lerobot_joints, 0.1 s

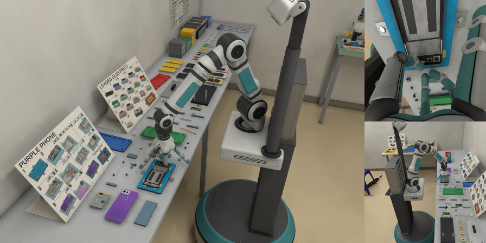R joints -40 19 118 -5 44 106, 415 282 28, 2 -5 -100, 46 -89 6, 15, tips 0 -16 133, 113 -37 129, 10 13 133, -9 12 133, -107 -35 134. Torso joints 521. Base. Camera 19 1341 1033, 23 -79 -57, -96 -29 1
{"j1.pos": -40.1, "j2.pos": 18.8, "j3.pos": 118.3, "j4.pos": -4.5, "j5.pos": 43.6, "j6.pos": 106.1, "grip.pos": 10, "thumb_x.pos": 0.0, "thumb_y.pos": -15.7, "thumb_z.pos": 133.0, "index_x.pos": 112.6, "index_y.pos": -36.8, "index_z.pos": 129.4, "middle_x.pos": 9.6, "middle_y.pos": 12.7, "middle_z.pos": 132.9, "ring_x.pos": -9.2, "ring_y.pos": 12.5, "ring_z.pos": 132.5, "little_x.pos": -107.0, "little_y.pos": -35.1, "little_z.pos": 134.4, "t1.pos": 521.2, "forward.pos": 0.0, "left.pos": 0.0, "turn_left.pos": 0.0}

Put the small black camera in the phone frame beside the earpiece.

{"j1.pos": -38.1, "j2.pos": 14.3, "j3.pos": 121.6, "j4.pos": -2.2, "j5.pos": 44.5, "j6.pos": 106.4, "grip.pos": 11, "thumb_x.pos": 0.0, "thumb_y.pos": -15.9, "thumb_z.pos": 133.3, "index_x.pos": 112.6, "index_y.pos": -36.8, "index_z.pos": 129.5, "middle_x.pos": 9.6, "middle_y.pos": 13.4, "middle_z.pos": 132.9, "ring_x.pos": -10.2, "ring_y.pos": 13.5, "ring_z.pos": 132.5, "little_x.pos": -110.5, "little_y.pos": -36.3, "little_z.pos": 131.1, "t1.pos": 521.3, "forward.pos": 0.0, "left.pos": 0.0, "turn_left.pos": 0.0}
